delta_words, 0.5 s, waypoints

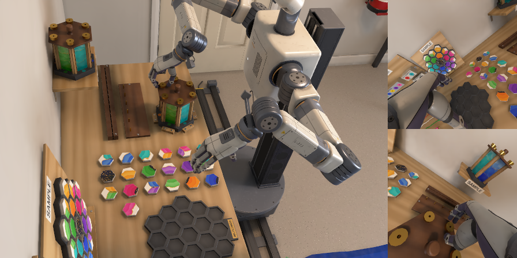R -10 1033 1160, 0 100 0, -100 0 -8, 32, tips 15 23 124, 24 70 125, 6 70 125, -10 41 62, -21 39 56. L 155 889 688, 0 100 0, 98 0 21, 96, tips 15 12 123, 21 -106 124, 4 -106 125, -13 -107 122, -28 -104 102. Base. Camera 1197, 8 74 67, 99 -11 0

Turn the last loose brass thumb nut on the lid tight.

R right 10 up 25 away 5 ccw 29 open 3t500499500i500500500m500502500r500500504l500500503 L right 1 B500500500
